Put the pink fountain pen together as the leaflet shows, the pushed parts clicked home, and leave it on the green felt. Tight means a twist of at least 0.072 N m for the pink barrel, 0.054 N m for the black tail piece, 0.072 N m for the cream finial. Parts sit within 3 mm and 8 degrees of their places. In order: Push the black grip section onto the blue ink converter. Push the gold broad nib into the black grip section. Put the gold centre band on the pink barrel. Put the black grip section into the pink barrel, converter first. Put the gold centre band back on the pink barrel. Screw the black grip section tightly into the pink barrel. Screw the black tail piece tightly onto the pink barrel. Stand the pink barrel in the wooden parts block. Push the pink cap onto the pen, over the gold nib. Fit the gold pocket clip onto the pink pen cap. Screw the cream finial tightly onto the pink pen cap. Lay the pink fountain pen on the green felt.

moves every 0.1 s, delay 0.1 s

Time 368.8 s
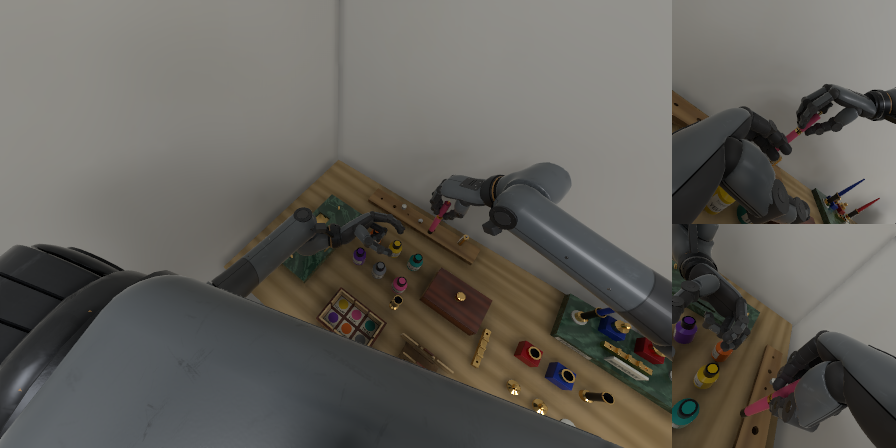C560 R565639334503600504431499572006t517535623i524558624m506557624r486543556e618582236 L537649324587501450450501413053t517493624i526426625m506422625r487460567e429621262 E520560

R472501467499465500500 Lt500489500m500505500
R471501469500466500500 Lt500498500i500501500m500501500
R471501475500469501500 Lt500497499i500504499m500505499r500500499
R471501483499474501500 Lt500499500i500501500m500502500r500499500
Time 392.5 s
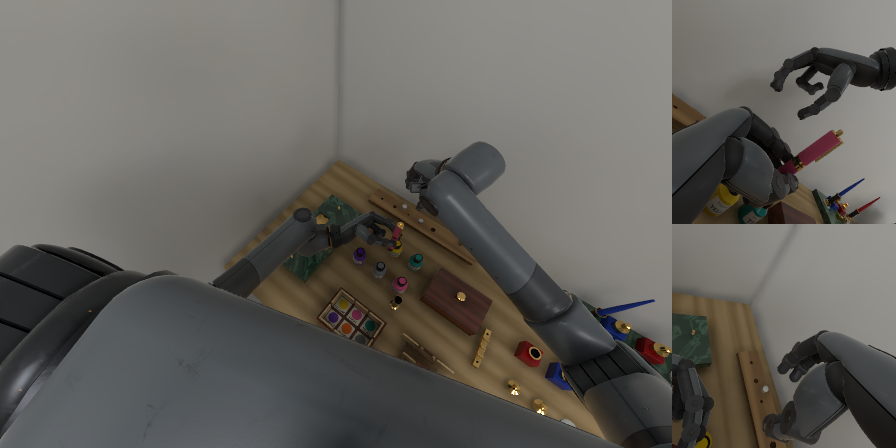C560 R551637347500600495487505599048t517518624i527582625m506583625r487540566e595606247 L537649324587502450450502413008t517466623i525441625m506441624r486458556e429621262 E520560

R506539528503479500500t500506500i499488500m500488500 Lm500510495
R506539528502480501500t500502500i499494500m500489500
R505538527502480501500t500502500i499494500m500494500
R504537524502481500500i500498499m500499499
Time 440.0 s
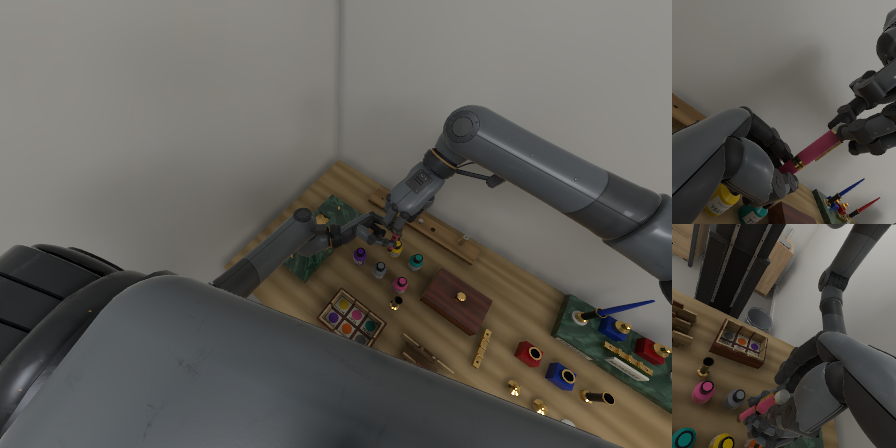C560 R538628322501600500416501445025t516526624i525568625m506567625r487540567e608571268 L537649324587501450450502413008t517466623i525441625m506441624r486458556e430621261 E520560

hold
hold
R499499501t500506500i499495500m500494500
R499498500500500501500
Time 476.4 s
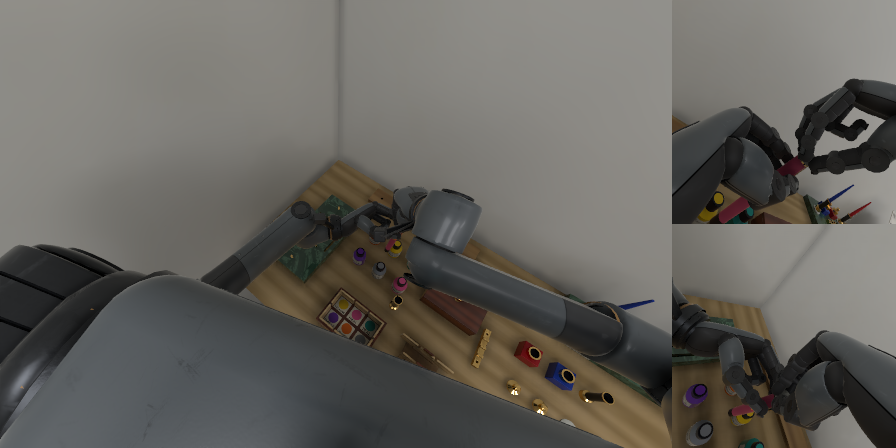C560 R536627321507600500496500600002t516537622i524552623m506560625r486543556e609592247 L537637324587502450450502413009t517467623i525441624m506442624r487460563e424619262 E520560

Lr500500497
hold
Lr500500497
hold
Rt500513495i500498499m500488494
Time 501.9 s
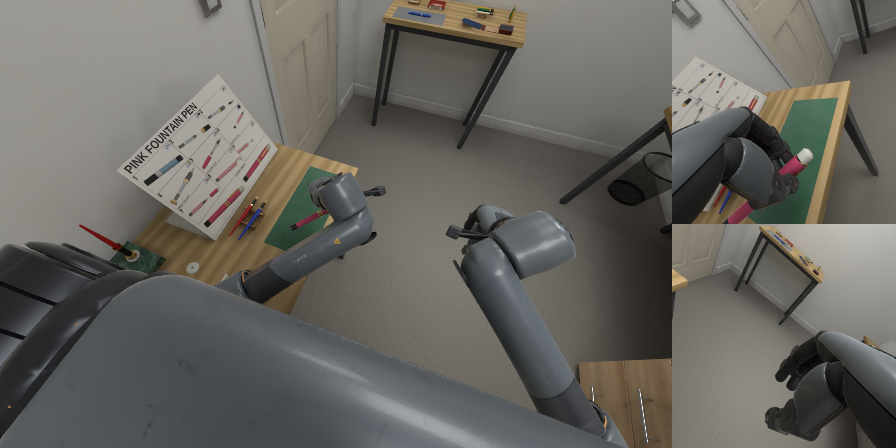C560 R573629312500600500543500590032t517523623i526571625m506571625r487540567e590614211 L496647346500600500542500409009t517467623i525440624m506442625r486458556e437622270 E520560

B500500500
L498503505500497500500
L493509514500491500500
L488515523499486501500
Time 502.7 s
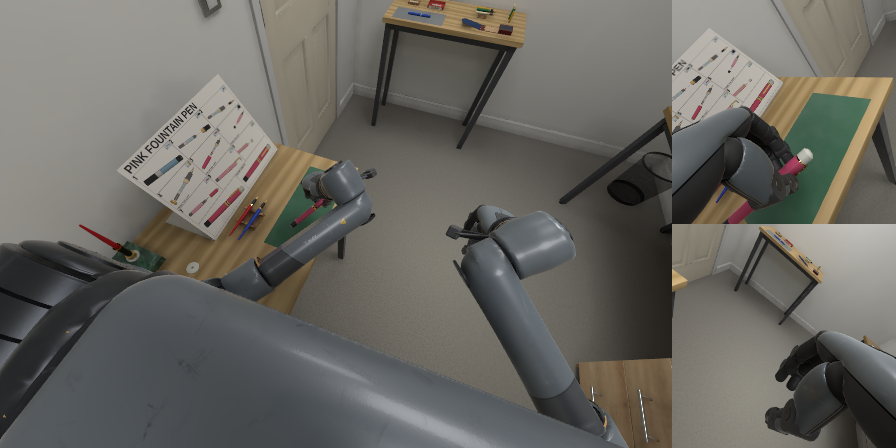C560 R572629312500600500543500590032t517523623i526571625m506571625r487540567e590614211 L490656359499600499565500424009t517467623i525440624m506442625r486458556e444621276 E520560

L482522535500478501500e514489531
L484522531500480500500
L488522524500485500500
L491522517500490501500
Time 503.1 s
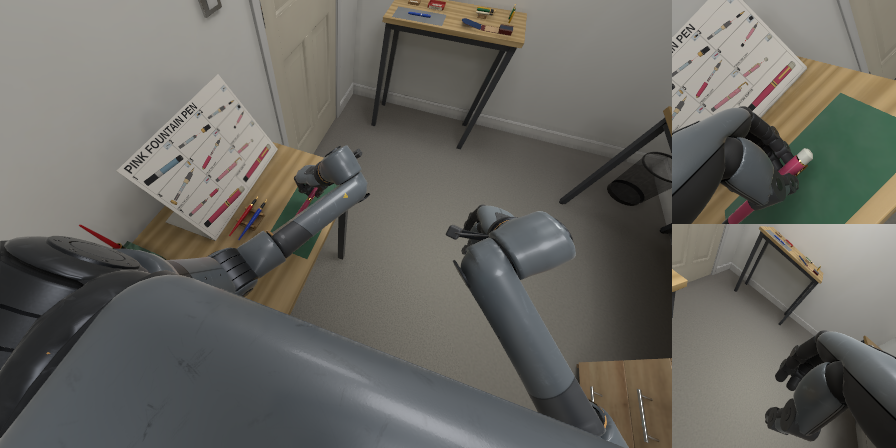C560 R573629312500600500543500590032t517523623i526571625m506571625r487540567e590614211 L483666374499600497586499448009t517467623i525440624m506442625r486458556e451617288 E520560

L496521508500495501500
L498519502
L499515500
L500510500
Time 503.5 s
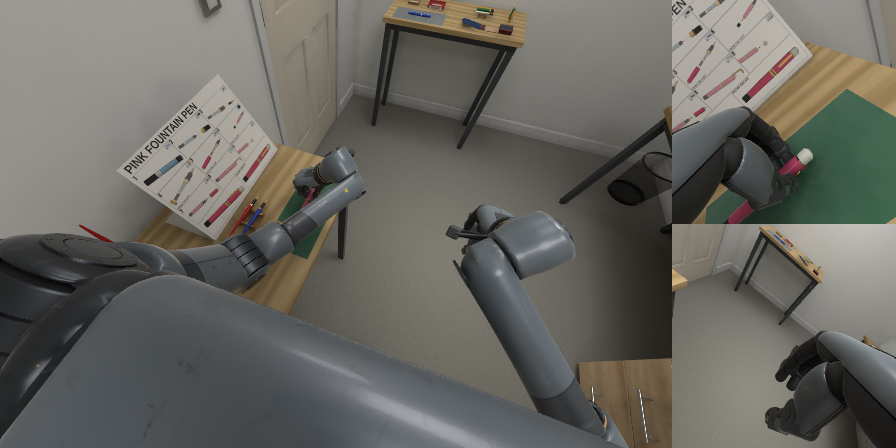C560 R572629312500600500543500590032t517523623i526571625m506571625r487540567e590614211 L480676378498600497590500457009t517467623i525440624m506442625r486458556e455615293 E520560

L501505500
hold
hold
hold
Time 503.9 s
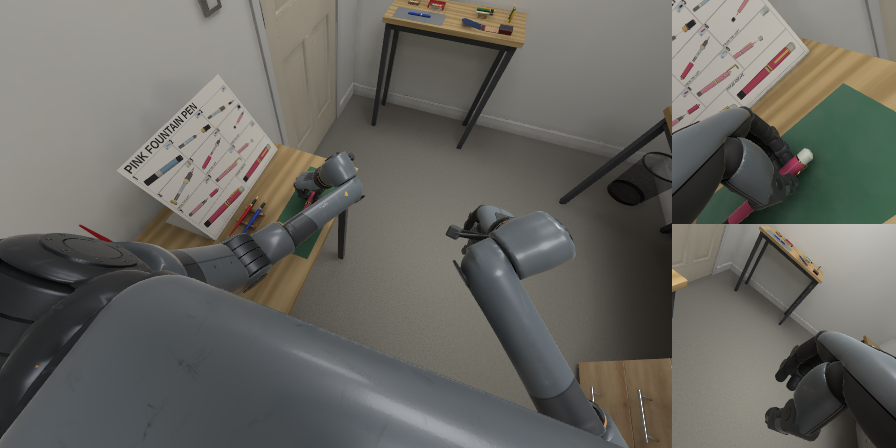C560 R572629312500600499543500590032t517523623i526571625m506571625r487540567e590614211 L480678379498600497590500457009t517467623i525440624m506442625r486458556e456614293 E520560

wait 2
L500501500e496500502
L500503500e494499503
L499503500e495498503
L500503500e497498502
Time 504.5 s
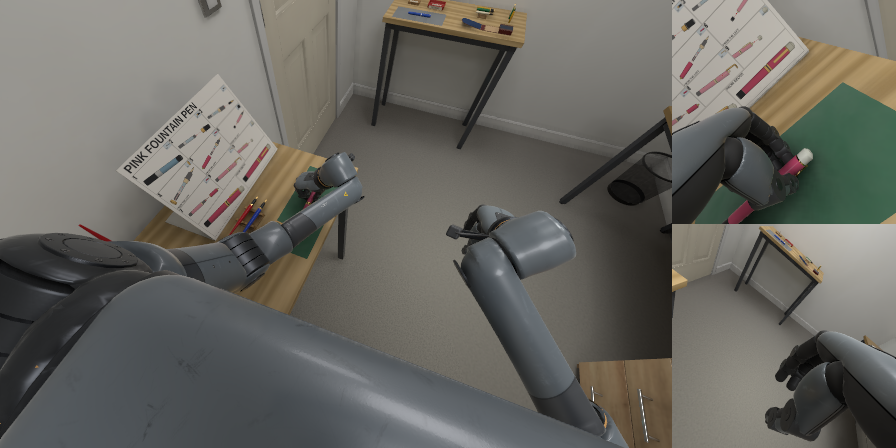C560 R572629312500600499543500590032t517523623i526571625m506571625r487540567e590614211 L480679379498600497590500457009t517467623i525440624m506442625r486458556e455614294 E520560

L500503500
L500503500
L500503500
L500503499
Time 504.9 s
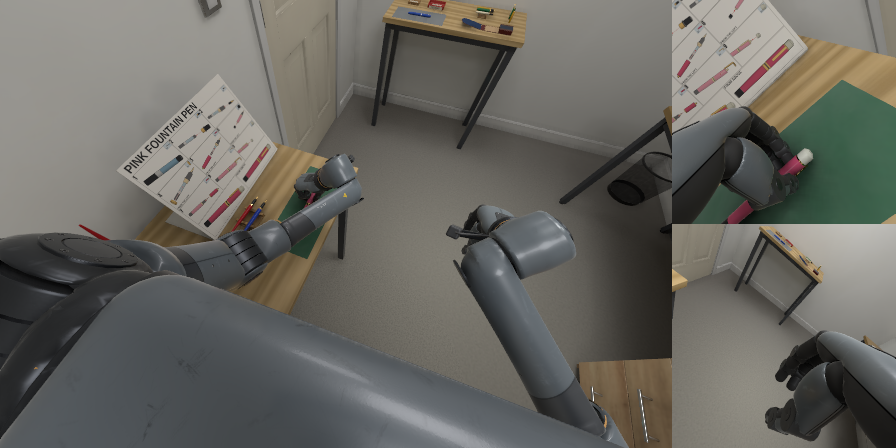C560 R573629312500600500543500590032t517523623i526571625m506571625r487540567e590614211 L480680379498600497590500457009t517467623i525440624m506442625r486458556e454614295 E520560

L500500500
hold
L500500500
hold
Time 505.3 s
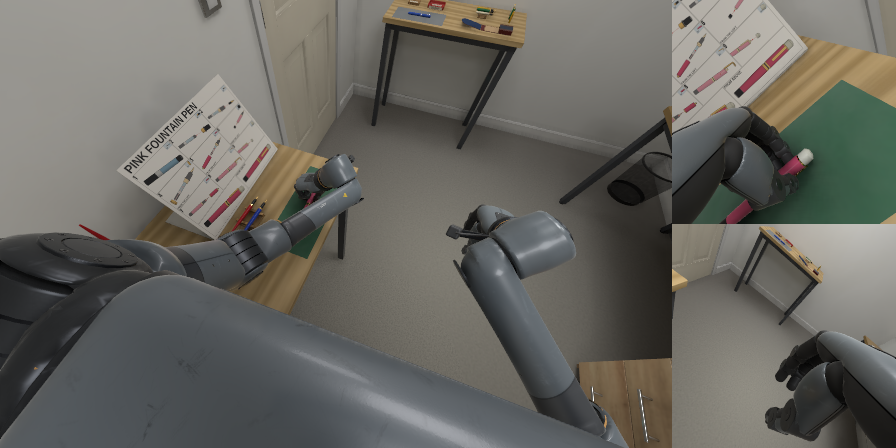C560 R573629312500600500543500590032t517523623i526571625m506571625r487540567e590614211 L480680379498600497590500457009t517467623i525440624m506442625r486458556e455614295 E520560

hold
hold
hold
Lt501482494i499510497m500510496
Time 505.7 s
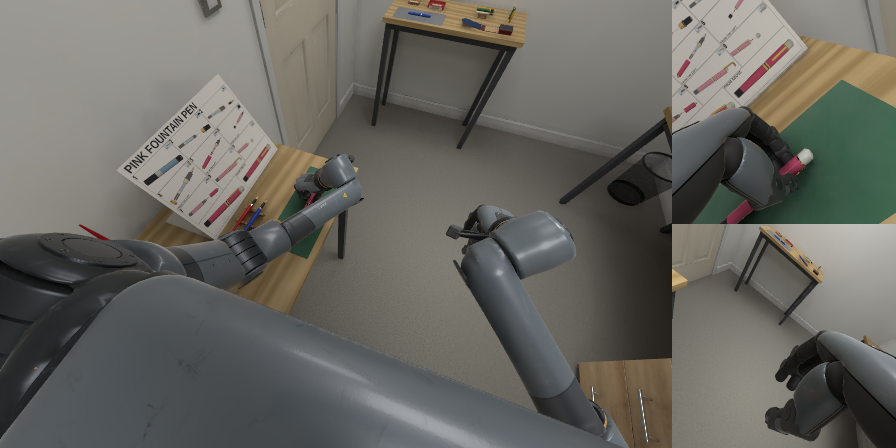C560 R573629312500600500543500590032t517523623i526571625m506571625r487540567e590614211 L480680379498600497590500457009t517467623i525440624m506442625r486458556e454614295 E520560

Lt500496499i500502499m500502499
Lt500501500i500499500m500499500
Lt500501500i500498500m500499500
Lt500501500i500498500m500498500
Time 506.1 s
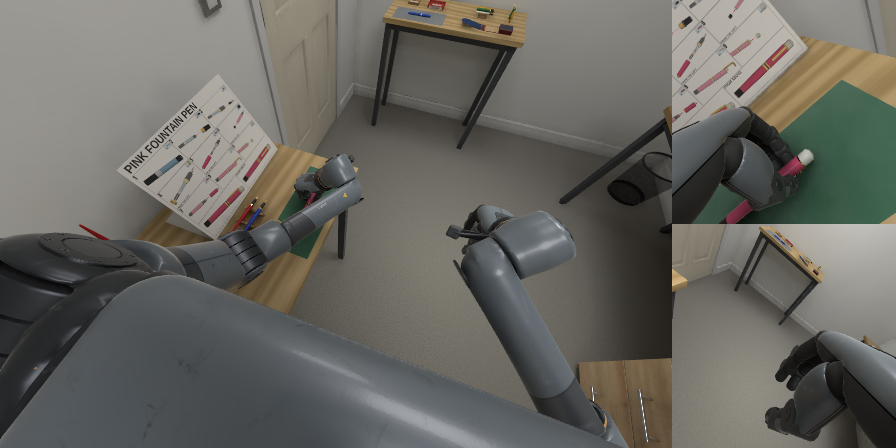C560 R572629312500600500543500590032t517523623i526571625m506571625r487540567e590614211 L480680379498600497590500457012t517468623i525439624m506440625r486458556e454614295 E520560

Lt500502500i500498500m500498500
Lt500507500i501493500m500491499r500501502
Lt500510500i501490500m500488499r500501505
Lt500508500i501492500m500491499r500500506
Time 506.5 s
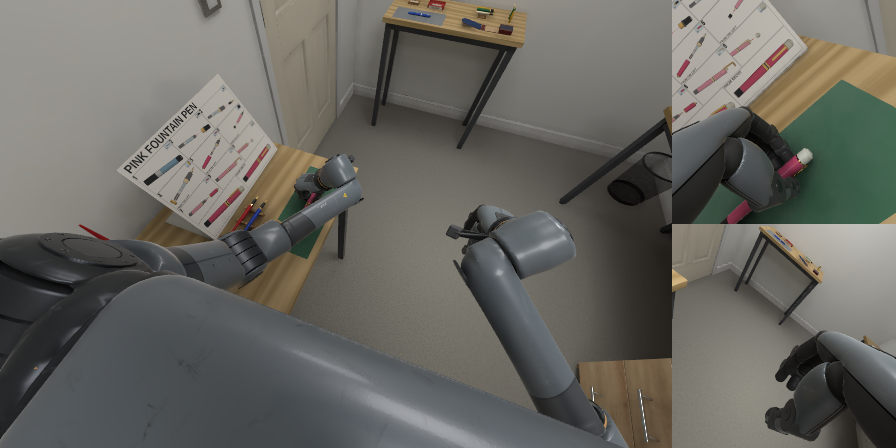C560 R573629312500600500543500590032t517523623i526571625m506571625r487540567e590614211 L480680379498600497590500457018t517471623i525436624m506437625r487458557e454614295 E520560

Lt500504500m500495500r500501506
L500496500r500501505
L500492500r500501504
L499489499
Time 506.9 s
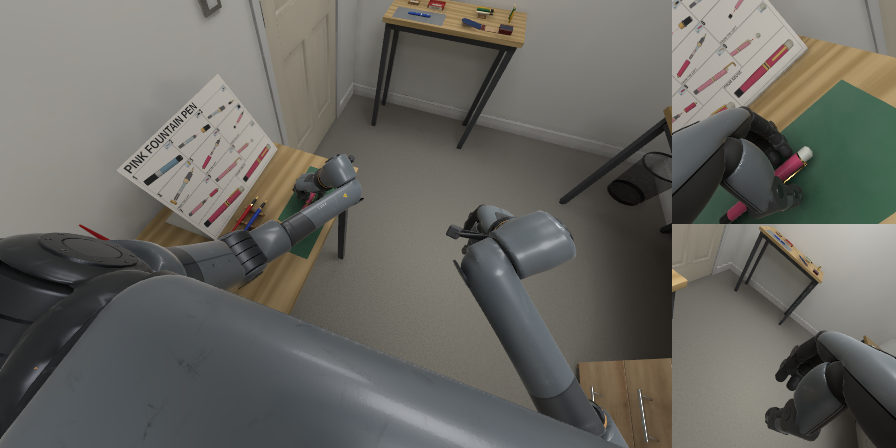C560 R573629312500600500543500590032t517523623i526571625m506571625r487540567e590614211 L480680379498600497590500457034t516479623i526428624m506428624r487459564e454614295 E520560

L499485499
L500476496500502500500r500500501
L502468490500505500500
L504468480500509500500
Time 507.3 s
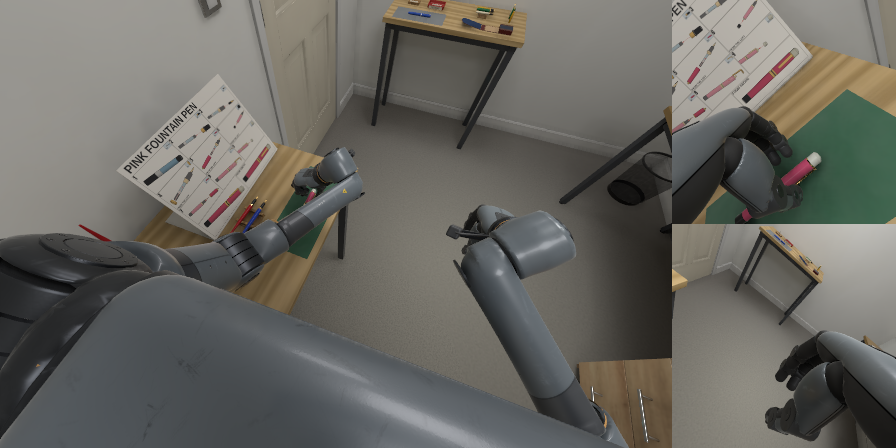C560 R572629312500600499543500590032t517523623i526571625m506571625r487540567e590614211 L480672378498600497590500456034t516479623i526428624m506428624r487459566e452615293 E520560

L505471471500513500500
L505473467500516500500
L506474468500516500500e476505481
L505478473499513500500
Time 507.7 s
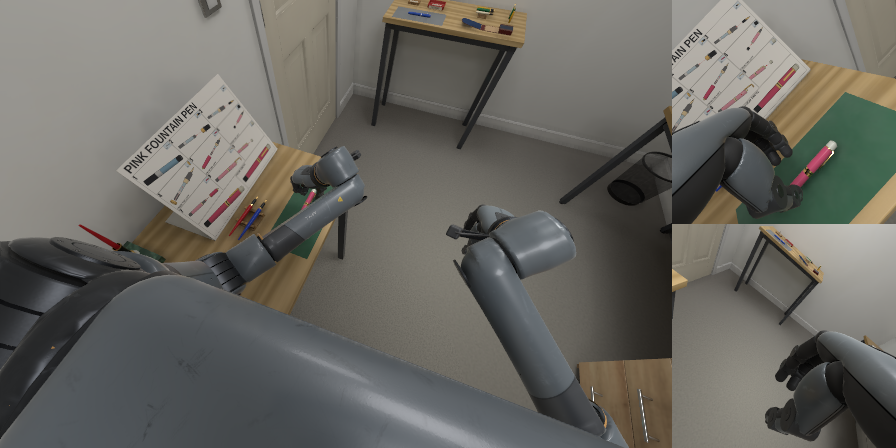C560 R573629312500600499543500590032t517523623i526571625m506571625r487540567e590614211 L482659367498600498580500440034t516479623i526428624m506428624r487460567e443618284 E520560

L504483479499510500500
L503491489499506500500
hold
hold
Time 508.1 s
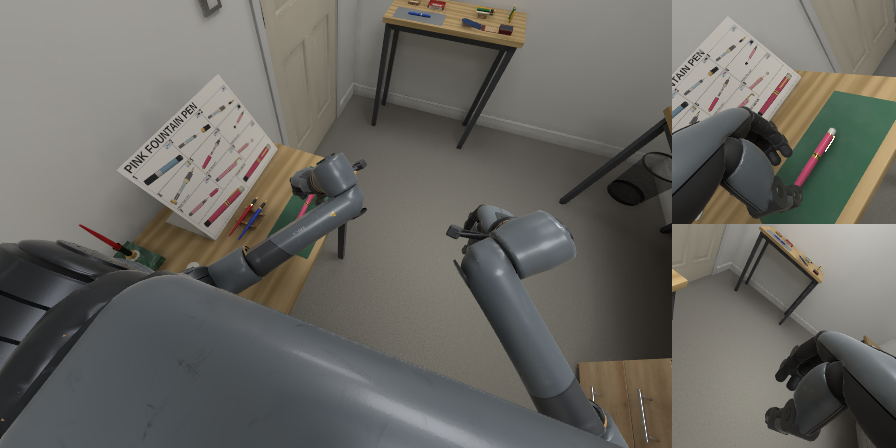C560 R573629312500600500543500590032t517523623i526571625m506571625r487540567e590614211 L484651358498600498570500428034t516479623i526428624m506428624r487460567e437619279 E520560

hold
hold
hold
hold
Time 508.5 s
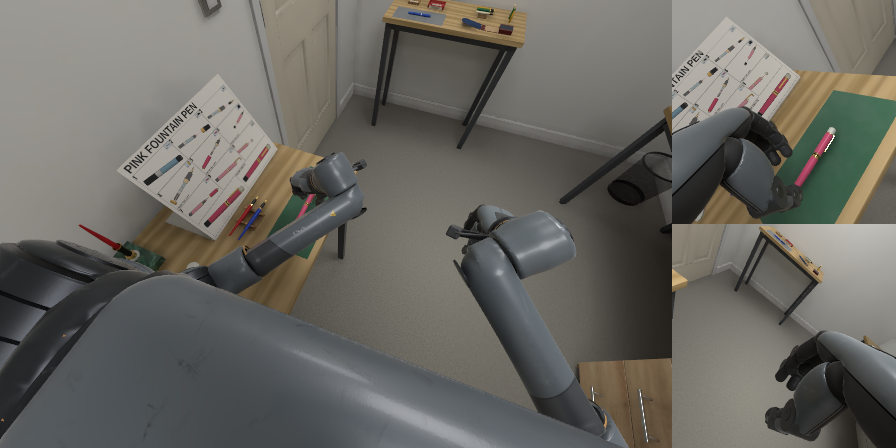C560 R572629312500600500543500590032t517523623i526571625m506571625r487540567e590614211 L484652358498600498570500428034t516479623i526428624m506428624r487460567e437619279 E520560

hold
hold
hold
hold
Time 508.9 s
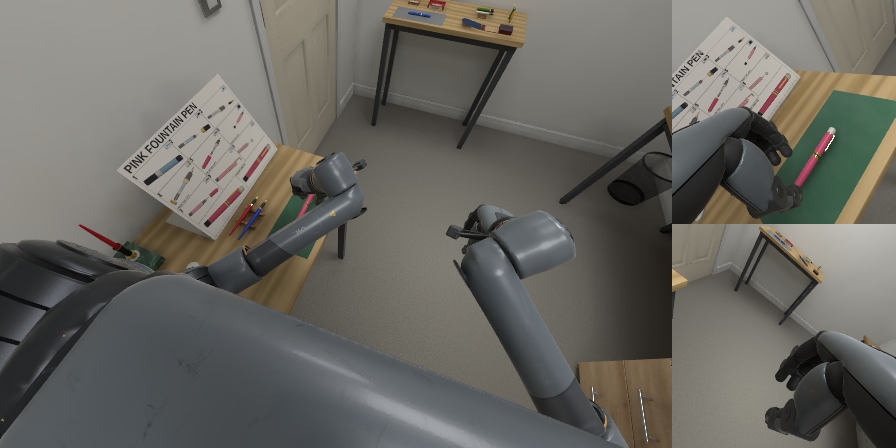C560 R572629312500600500543500590032t517523623i526571625m506571625r487540567e590614211 L484652358498600498570500428034t516479623i526428624m506428624r487460567e437619280 E520560

hold
hold
hold
hold
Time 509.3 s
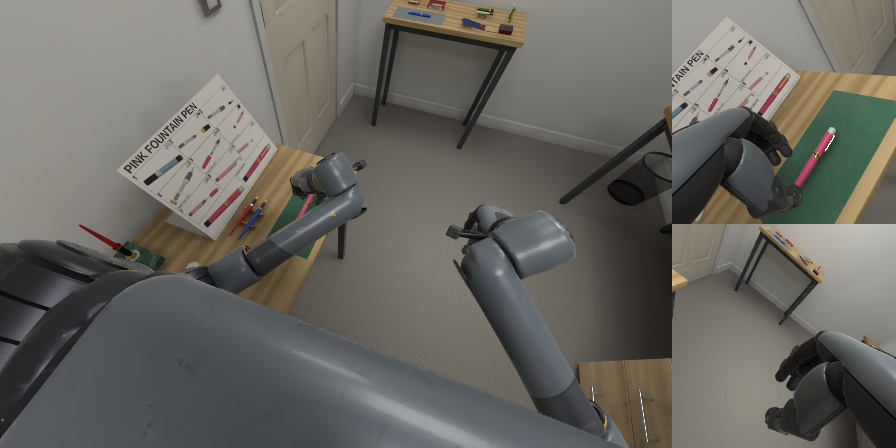C560 R573629312500600500543500590032t517523623i526571625m506571625r487540567e590614211 L484652358498600498570500428034t516479623i526428624m506428624r487460567e437619279 E520560

done
